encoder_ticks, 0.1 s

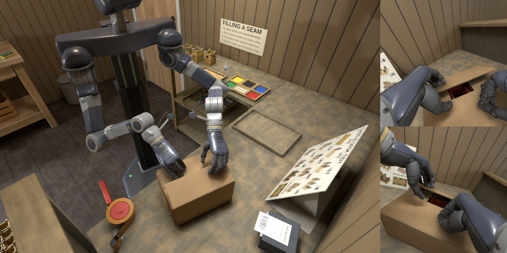R joints 7 35 -45 97 6 -71 50, 552 35 163, 19 37 -91, 98 -1 20, 0, tips 14 41 123, 21 50 125, 4 49 125, -11 46 119, -27 87 110. L joints 42 58 -67 89 50 -59 41, 611 116 190, 10 -43 -90, -99 2 -12, 49, tips 15 -15 124, 21 -78 125, 4 -79 125, -12 -81 121, -27 -81 109. Torso joints 611. Base. Camera 1048 -147 862, -67 31 -67, 44 90 -3
2132,2444,1536,3152,2121,1237,2622,0,14,41,123,21,50,125,4,49,125,-11,46,119,-27,87,110,2522,2712,1290,3055,2614,1373,2516,49,15,-15,124,21,-78,125,4,-79,125,-12,-81,121,-27,-81,109,611,0,0,2048

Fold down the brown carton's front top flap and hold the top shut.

2133,2443,1537,3145,2126,1237,2621,0,15,43,122,21,49,126,4,49,125,-12,51,122,-27,90,109,2533,2679,1270,3056,2598,1387,2509,47,15,-15,124,21,-78,125,4,-77,125,-13,-77,122,-27,-81,109,611,0,0,2048
